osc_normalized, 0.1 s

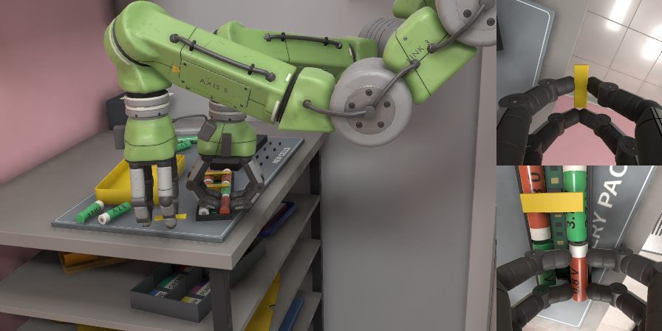R 398 50 18, 9 2 -100, -97 -23 -9, 11, tips 19 -13 130, 18 14 130, -18 14 130, -18 -13 130. L 453 197 62, 0 0 -100, -23 97 0, 7, tips 18 13 146, 18 -10 146, -18 -4 145, -18 5 145. Base. Camera 117 1002 425, 23 -92 -32, -97 -23 -5

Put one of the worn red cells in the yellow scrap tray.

[-0.001, -0.001, 0.004, -0.006, 0.015, 0.000, 1.00, 0.000, 0.000, 0.000, 0.000, 0.000, 0.000, 0.000, 0.000, 0.000, 0.000, 0.000, 0.000, 0.000, 0.000, 0.000, 0.000, 0.000, 0.000, 1.00, 0.000, 0.000, 0.000, 0.000, 0.000, 0.000, 0.000, 0.000, 0.000, 0.000, 0.000, 0.000, 0.000, 0.000, 0.000]
